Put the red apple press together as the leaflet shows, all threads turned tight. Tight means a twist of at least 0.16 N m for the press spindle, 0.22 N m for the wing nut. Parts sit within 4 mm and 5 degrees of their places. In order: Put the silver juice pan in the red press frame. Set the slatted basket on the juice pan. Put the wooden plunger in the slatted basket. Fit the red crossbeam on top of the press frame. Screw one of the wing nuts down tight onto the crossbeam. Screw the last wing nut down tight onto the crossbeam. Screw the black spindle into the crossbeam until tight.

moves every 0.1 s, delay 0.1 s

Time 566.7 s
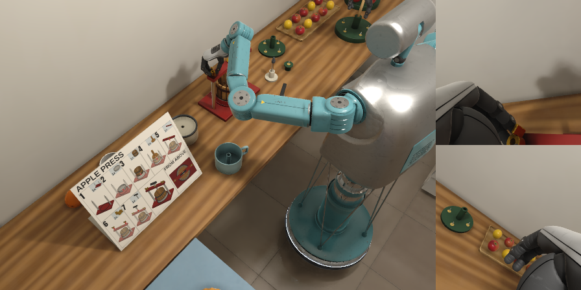C553 R651721602500600500441500581071t515504624i521589625m504589625e735689567 L493740528498600501600502500011t515469625i522443626m504443625e520713456

hold
L501500499499502500500t501486496i499509497m500504498
L502500499499504500500t500495499i500503499m500501499
Lt500501500i500499500m500499500
L501500499500501499500t500502500m500499500
L500498498t500502500i500499500m500499500
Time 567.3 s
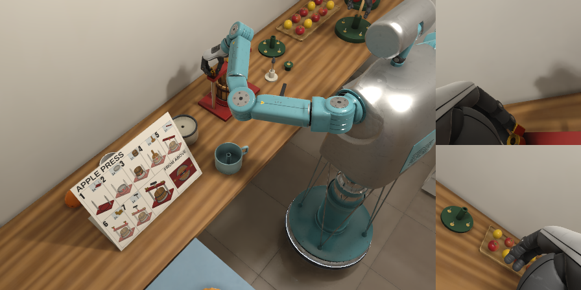C553 R651721602500600500441500581071t515504624i521589625m504589625e735689567 L493740527498600501600502497013t515470625i522441626m504442626e520713456

L499497497499500499500t500503500m500498500
L495496495499500499500t500505500i500494499m500493500
L490496492t500509500i499487499m500488500
L485497490t500513500i499483499m500485500
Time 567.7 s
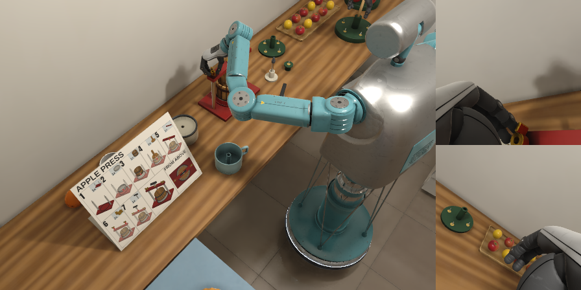C553 R651721602500600500441500581071t515504624i521589625m504589625e735689567 L493739526499600500600501496020t515473625i522438626m504439626e520713455

L482499490t500516500i499483500m500484500
L478500493t498515499i500488500m500486500
L476500498500501500500t498511499
L478500507500502500500t498506499e501493506
